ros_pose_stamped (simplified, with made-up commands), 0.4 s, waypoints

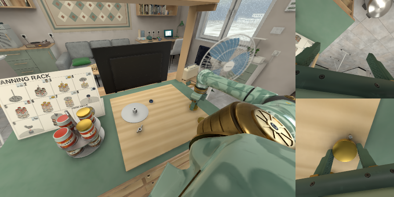R 223 -640 27, -1 0 -100, -9 -100 0, 54. L 443 315 309, 43 -1 -90, -1 100 -1, 110. Base. Head -52 39. Camera 161 -68 487, 48 -61 -63, -78 -62 0
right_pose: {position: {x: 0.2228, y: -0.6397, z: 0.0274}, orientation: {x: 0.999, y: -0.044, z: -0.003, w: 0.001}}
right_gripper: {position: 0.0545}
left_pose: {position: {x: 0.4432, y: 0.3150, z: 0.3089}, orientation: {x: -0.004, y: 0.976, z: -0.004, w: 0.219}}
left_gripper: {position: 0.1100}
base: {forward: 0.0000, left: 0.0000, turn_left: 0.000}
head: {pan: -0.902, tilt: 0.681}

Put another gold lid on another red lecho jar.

right_pose: {position: {x: 0.2837, y: -0.5402, z: 0.1069}, orientation: {x: 1.000, y: -0.024, z: 0.000, w: 0.000}}
right_gripper: {position: 0.0423}
left_pose: {position: {x: 0.4433, y: 0.3153, z: 0.3089}, orientation: {x: -0.004, y: 0.976, z: -0.004, w: 0.219}}
base: {forward: 0.0001, left: 0.0000, turn_left: 0.000}
